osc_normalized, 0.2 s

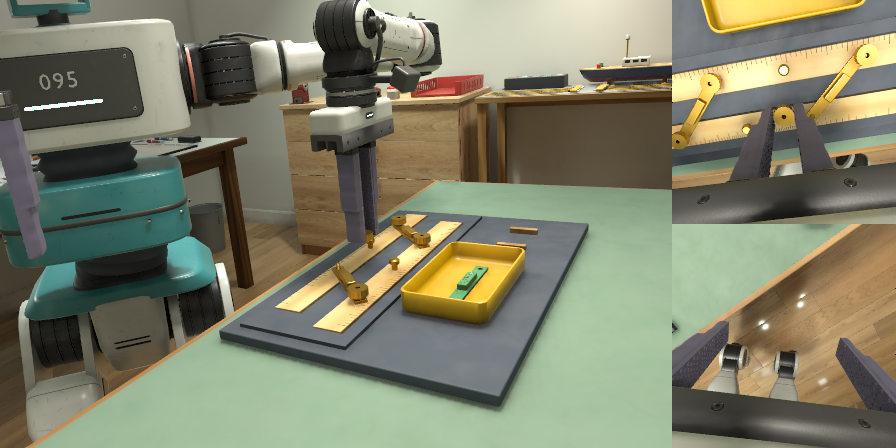R 484 -67 170, 0 0 -100, 0 -100 0, 128. L 326 356 71, 0 0 -100, 65 -76 0, 24. Base. Camera 1011 135 307, -92 25 -30, 29 95 -10

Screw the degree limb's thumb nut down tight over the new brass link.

[0.000, 0.000, 0.000, 0.000, 0.000, 0.000, -1.00, 0.011, -0.088, 0.008, 0.008, 0.005, 0.618, 1.00, 0.000, 0.000, 0.000]
